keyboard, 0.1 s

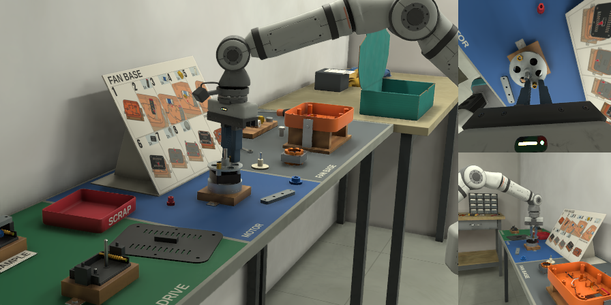R 14 410 1488, 0 100 0, -70 0 71, 15. Camera 498, 1 26 97, 100 -2 0

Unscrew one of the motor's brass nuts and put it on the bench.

-
